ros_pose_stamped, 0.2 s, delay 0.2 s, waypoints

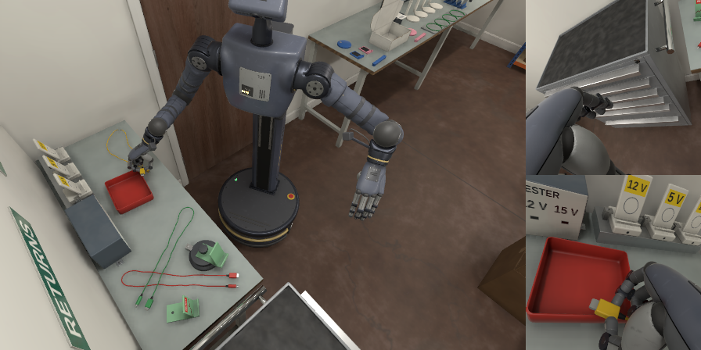R 431 -389 77, 21 12 -97, 50 -86 0, 6, tips 18 32 107, 18 60 109, 6 45 62, -10 43 56, -22 42 51. L 432 457 322, 0 0 -100, -100 0 0, 96, tips 15 12 123, 21 -106 124, 4 -106 125, -13 -107 122, -28 -104 102. Base. Camera 1020 323 1107, -58 -17 -79, -33 94 4
right_pose: {position: {x: 0.4311, y: -0.3890, z: 0.0769}, orientation: {x: -0.958, y: -0.259, z: -0.118, w: 0.031}}
right_gripper: {position: 0.0057}
right_thumb: {thumb_x: 0.0175, thumb_y: 0.0322, thumb_z: 0.1067}
right_index: {index_x: 0.0184, index_y: 0.0604, index_z: 0.1090}
right_middle: {middle_x: 0.0062, middle_y: 0.0453, middle_z: 0.0622}
right_ring: {ring_x: -0.0101, ring_y: 0.0428, ring_z: 0.0559}
right_little: {little_x: -0.0218, little_y: 0.0423, little_z: 0.0507}
left_pose: {position: {x: 0.4322, y: 0.4568, z: 0.3223}, orientation: {x: -0.707, y: 0.707, z: 0.000, w: 0.000}}
left_gripper: {position: 0.0960}
left_thumb: {thumb_x: 0.0150, thumb_y: 0.0120, thumb_z: 0.1231}
left_index: {index_x: 0.0211, index_y: -0.1056, index_z: 0.1242}
left_middle: {middle_x: 0.0040, middle_y: -0.1062, middle_z: 0.1253}
left_ring: {ring_x: -0.0126, ring_y: -0.1069, ring_z: 0.1215}
left_little: {little_x: -0.0282, little_y: -0.1044, little_z: 0.1022}
base: {forward: 0.0000, left: 0.0000, turn_left: 0.000}

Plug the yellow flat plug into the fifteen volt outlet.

right_pose: {position: {x: 0.4879, y: -0.3915, z: 0.0756}, orientation: {x: -0.993, y: -0.007, z: -0.121, w: -0.001}}
right_gripper: {position: 0.0000}
right_thumb: {thumb_x: 0.0195, thumb_y: 0.0513, thumb_z: 0.0955}
right_index: {index_x: 0.0229, index_y: 0.0394, index_z: 0.0940}
right_middle: {middle_x: 0.0062, middle_y: 0.0451, middle_z: 0.0615}
right_ring: {ring_x: -0.0102, ring_y: 0.0428, ring_z: 0.0559}
right_little: {little_x: -0.0213, little_y: 0.0423, little_z: 0.0507}
left_pose: {position: {x: 0.4331, y: 0.4567, z: 0.3221}, orientation: {x: -0.707, y: 0.707, z: 0.000, w: 0.000}}
base: {forward: 0.0000, left: 0.0000, turn_left: -0.001}
